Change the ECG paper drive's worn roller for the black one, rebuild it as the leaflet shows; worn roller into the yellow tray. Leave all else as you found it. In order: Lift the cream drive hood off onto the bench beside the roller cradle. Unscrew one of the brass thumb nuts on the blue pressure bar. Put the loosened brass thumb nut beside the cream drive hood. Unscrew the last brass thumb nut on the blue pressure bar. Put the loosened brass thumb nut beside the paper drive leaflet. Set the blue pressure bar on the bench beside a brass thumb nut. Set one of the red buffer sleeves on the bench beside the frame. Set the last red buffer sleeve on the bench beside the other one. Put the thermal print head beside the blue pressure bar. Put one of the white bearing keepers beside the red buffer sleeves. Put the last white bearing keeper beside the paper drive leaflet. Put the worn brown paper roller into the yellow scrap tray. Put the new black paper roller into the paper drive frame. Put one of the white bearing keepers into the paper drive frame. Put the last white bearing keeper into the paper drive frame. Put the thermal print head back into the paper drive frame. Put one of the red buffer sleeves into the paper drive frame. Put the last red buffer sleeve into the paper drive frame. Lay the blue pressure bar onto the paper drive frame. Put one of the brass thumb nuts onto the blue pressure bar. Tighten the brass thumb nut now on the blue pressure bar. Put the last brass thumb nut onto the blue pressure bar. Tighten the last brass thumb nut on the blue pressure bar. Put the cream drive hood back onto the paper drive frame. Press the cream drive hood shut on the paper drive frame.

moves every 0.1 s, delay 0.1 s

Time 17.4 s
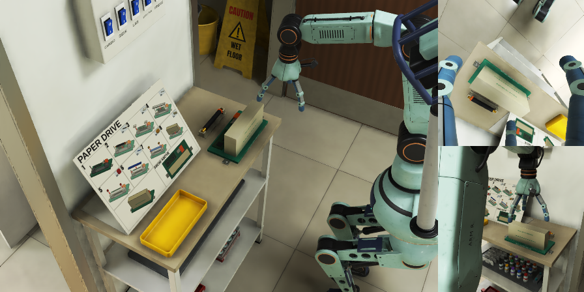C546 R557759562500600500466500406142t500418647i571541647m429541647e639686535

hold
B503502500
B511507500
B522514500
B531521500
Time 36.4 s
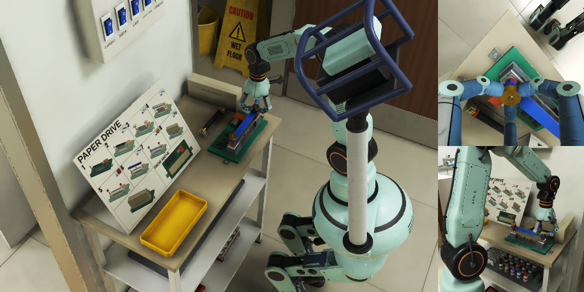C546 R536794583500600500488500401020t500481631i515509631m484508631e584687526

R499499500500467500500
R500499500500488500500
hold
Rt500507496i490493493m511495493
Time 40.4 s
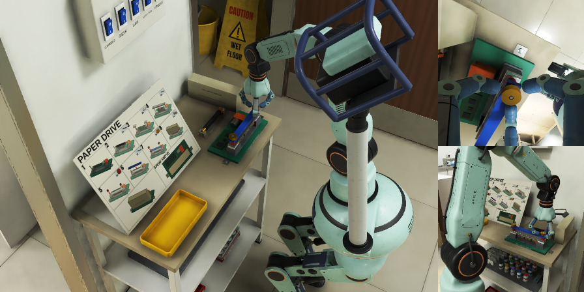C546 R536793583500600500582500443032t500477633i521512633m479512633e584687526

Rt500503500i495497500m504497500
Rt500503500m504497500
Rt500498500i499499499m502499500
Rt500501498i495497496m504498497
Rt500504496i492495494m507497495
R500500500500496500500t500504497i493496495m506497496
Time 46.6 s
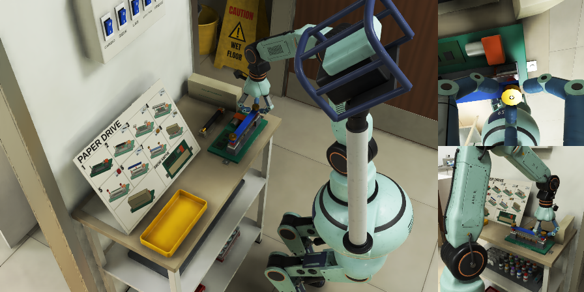C546 R536793583500600500597500524038t500473632i523513633m477513633e584686525

R500500500500558500500
R500500500500554500500
R500500500500533500500
R500500500500512500500
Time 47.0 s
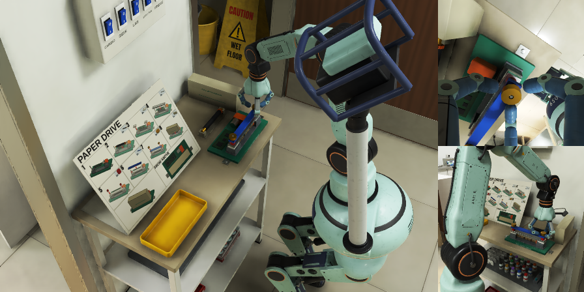C546 R536793583500600500585500447038t500473632i523513633m477513633e585686525

hold
hold
Rt500506500i495497500m505498500
Rt500511500i491495500
Rt500504501i496498500m505497500
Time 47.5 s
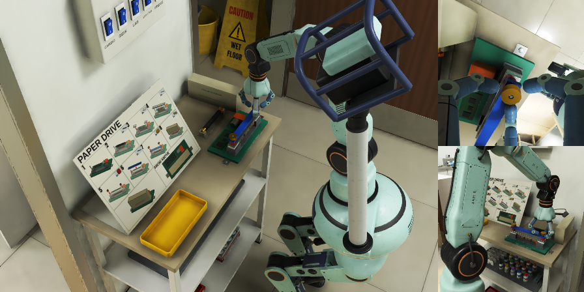C546 R536793583500600500582500443035t500474632i522513633m478513633e585686525

Rt500502501i495497500m505497500
Rt500498499i498499499m501499499
Rt500501498i495497497m503498497
Rt500503497i493496495m505497496
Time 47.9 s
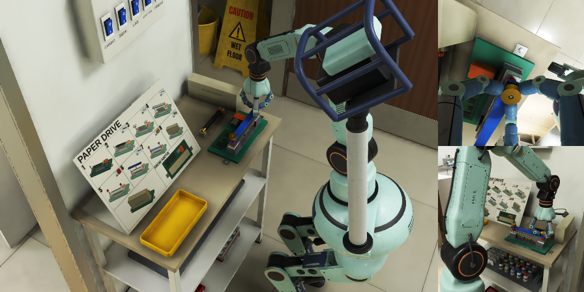C546 R536793583500600500582500443024t500479632i517510633m483510633e585686525

Rt500504498i493496495m506497496
R500500500500496500500t500504498i492495495m506496496
R500500500500475500500t500504498i491495495m507496496
R500500500500454500500i493495495m505497497
R499499499500444500500i493495495m506497497
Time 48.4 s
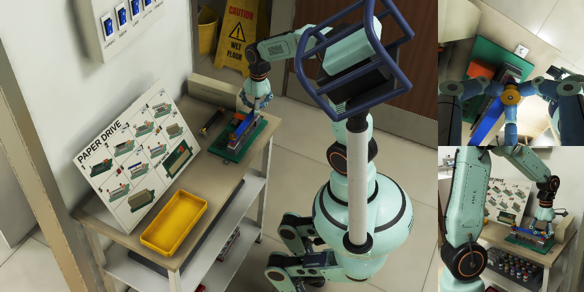C546 R537793583500600500590500457021t500481631i516510632m485509631e584686525

R499499499500443500500t500505497i492494494m507497495
R500500499500441500500i490493493m508496495
R500500499500443500500t500506497i489493493
R499499499500443500500m508495495
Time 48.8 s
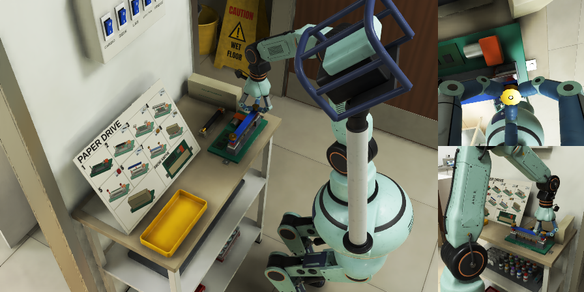C546 R537793583500600500591500541021t500481631i516510632m485509631e585686525

R499499499500442500500t500505497
R500499499500442500500i490492493
R500500499500442500500
R500500498500442500500
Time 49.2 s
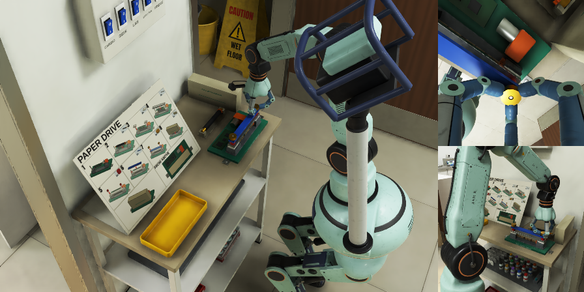C546 R536793583500600500527500596021t500482631i515510632m485509631e585686525

R500499498500442500500
R500499498500442499500
R500499498500443499500
R501499498500442500500
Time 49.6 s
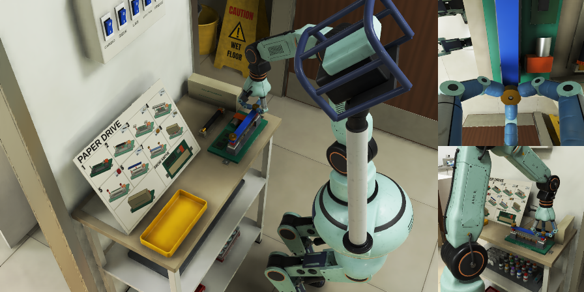C546 R536793583500600501443499582021t500482631i515510632m485509631e585686525

R501499498500442500500
R501500499500443499500
R501500499500443499500
R501499499500443500500
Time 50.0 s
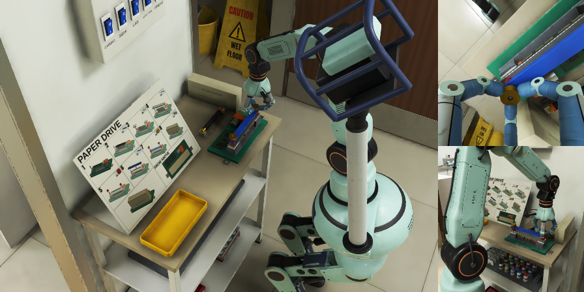C546 R536793583500600501400500507021t500481631i515510632m484509631e585686525

R501499499500443500500
R501499499500442500500
R501499499500442500500i492492494m510496494
R501499500500442500500
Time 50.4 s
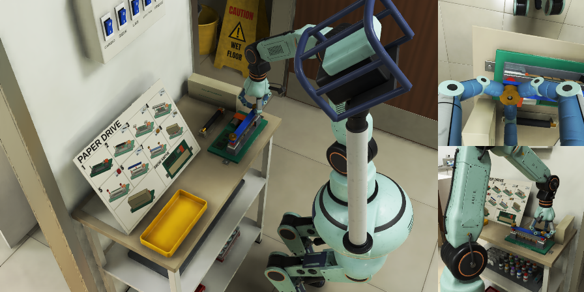C546 R536793583500600500430500428021t500481631i514509632m484508631e585686525

R501499500500442499500
R501499500500443500500
R500499500500447500500
R500499500500467500500
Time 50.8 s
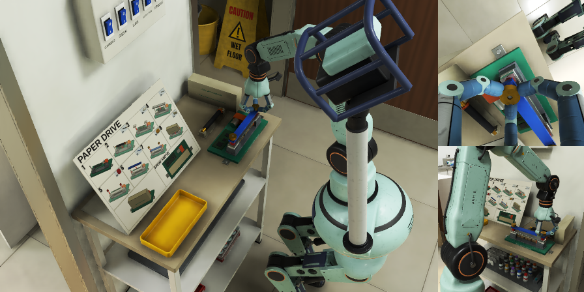C546 R536793583500600500511500401020t500481631i515509632m485508631e585686525

R500500500500489500500
Rt500505498i492494495m507497496
Rt500503498i494495496m505498497
Rt500503499i496496497m504499498
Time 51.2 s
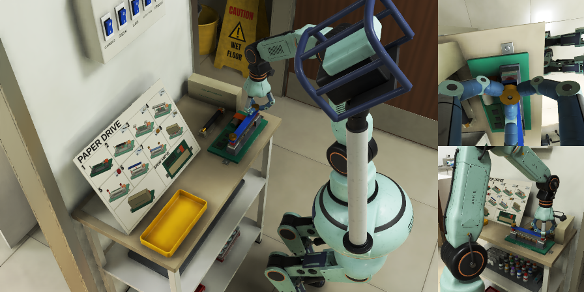C546 R536793582500600500540500408021t500480631i515509632m485509631e585686525

R500499500500502500500t500501499i498499499m502499499
R500500500500507500500t500499500i500501500m499500500
R500500500500524500500t500497500i502501500m498501500
R500500500500542500500t500495500i504502500m496502500
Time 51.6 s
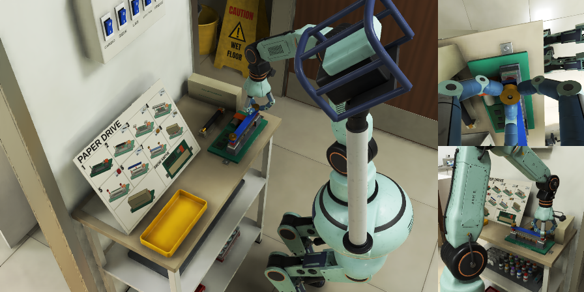C546 R536793582500600500531500405023t500479632i517509633m484509632e585686525

R500500500500551500500t500494500i507504499m493503500
R500500500500553500500t500497501i505503500m494503501
R500500500500555500500
R500500500500556500500m499501501
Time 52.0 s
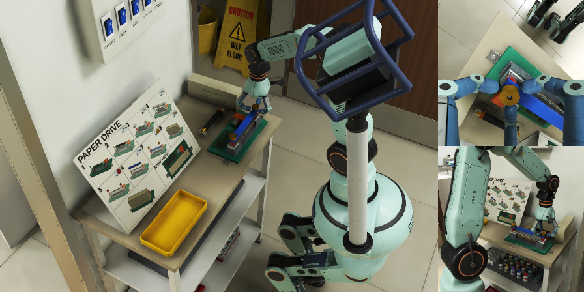C546 R536793582500600500456500410036t500473632i522512632m478513632e585686525

R500500500500556500500
R500500500500555500500
R500500500500555500500
R500500500500554500500
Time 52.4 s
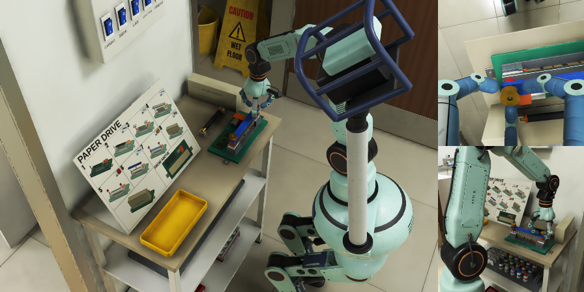C546 R536793582500600500404500474037t500474633i523513632m477513633e585686525

R500500500500555500500
R500500500500555500500
R500500500500555500500
R500500500500555500500
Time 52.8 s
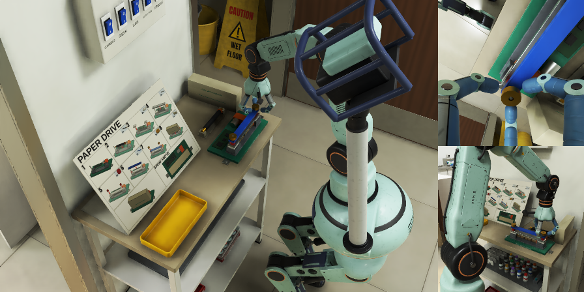C546 R536793582500600500416500554037t500474633i523513632m477513633e585686525

R500500500500555500500
R500500500500554500500
R500500500500554500500
R500500500500551500500
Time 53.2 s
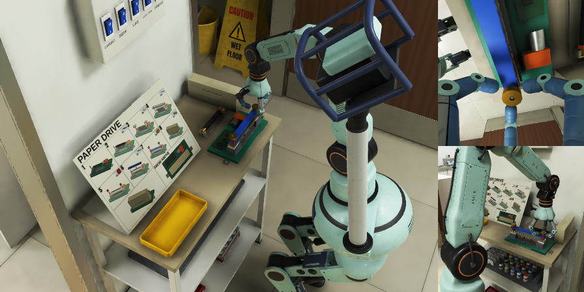C546 R536793582500600500484500599037t500474633i523513632m477513633e585686525

R500500500500532500500
hold
hold
hold
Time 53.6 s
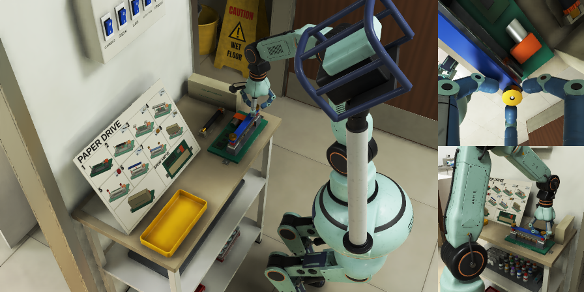C546 R536793582500600500522500597037t500474633i523513632m477513633e585686525

Rt500506500i496498500m504497500
hold
Ri496498500m505497500
Rt500503500i496498500m505498500
Rt500503500i496498500m505498500
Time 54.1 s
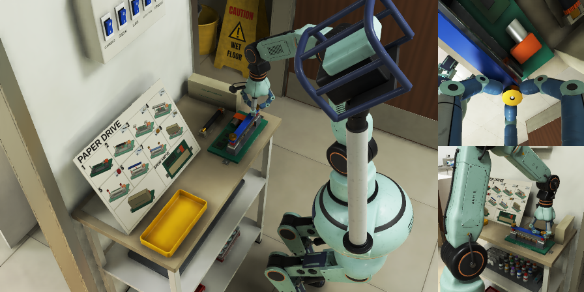C546 R536793582500600500522500598027t500479633i519511633m482510633e585686525

Rt500503500i500501500m501500500
Rt500499499i498499498m502499498
Rt500502498i493496496m507496496
Rt500505496i489494493m511494493
Rt500507496i488493493m512493492
R500500500501488500500
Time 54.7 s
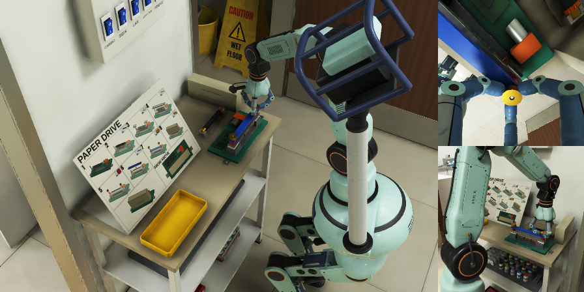C546 R536793583500600500522500598022t500482632i517509632m484509632e584686525

R500499500500466500500i489495493
R500499501500450500500
R500499501500445501500
R500499501500444501500
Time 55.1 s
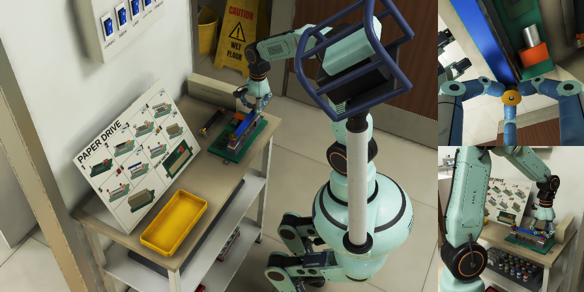C546 R536793583500600500478500598021t500482631i516509632m484508632e584687525

R500499501500445500500
R500499501500445500500
R500499501500445500500
R500499500500445500500
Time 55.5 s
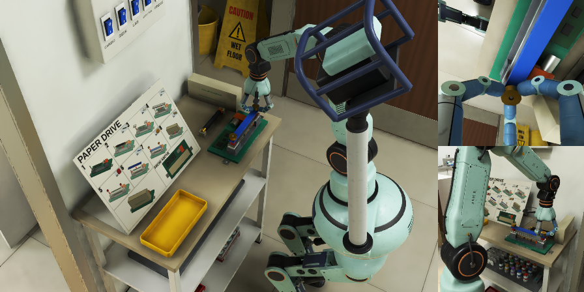C546 R536793583500600500413500549021t500482631i516509632m484508632e585686525

R500499500500446500500
R500499500500446500500
R500499500500445500500m512496492
R500499500500446500500
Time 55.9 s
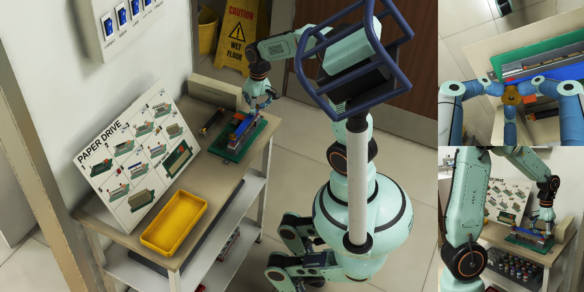C546 R536793583500600500406500467021t500482631i516509631m484508632e585686525

R500500500500446500500
R500500500500445500500
R500500500500445500500
R500500500500445500500
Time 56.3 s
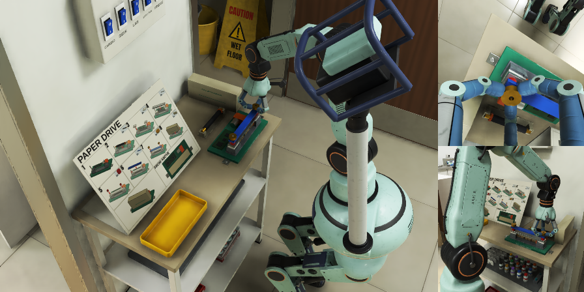C546 R536793583500600500461500408020t500482631i517508631m484509632e585686525

R500500500500444500500
R500496500500457500500
R501488500500480500500
R497480501500499500500
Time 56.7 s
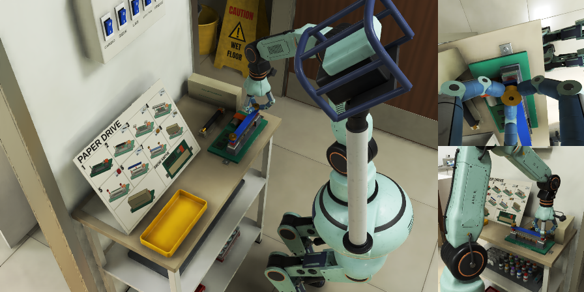C546 R536792583500600500536500407020t500482631i517508631m484509632e585686525

R491474503500509500500
R479477507500522500500
R464484512500537500500
R455495515500546500500
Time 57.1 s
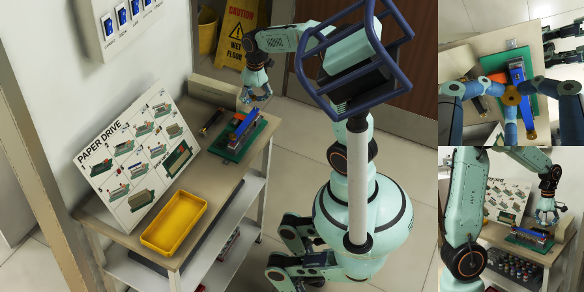C546 R532782585500600500523500403020t500482631i517508631m484509632e585686525

R451502515500550500500
R452508515500551500500
R451513516500552501500
R451520516501550501500
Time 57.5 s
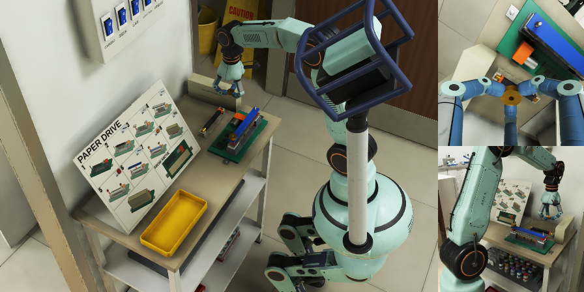C546 R511782591501600500451500413020t500482631i517508631m484509632e572693536

R452525516501550501500
R455533514500547501500i489496494m511495493
R461541512500541501500
R471545510501531501500
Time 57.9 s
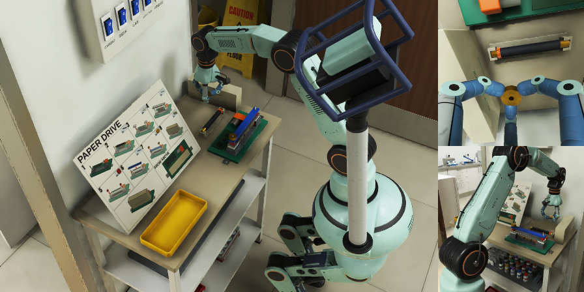C546 R490793598501600500405501469020t500482631i517508631m484509632e556706547

R486541505501516501500
R496532501500506501500
R499520501
R500511501
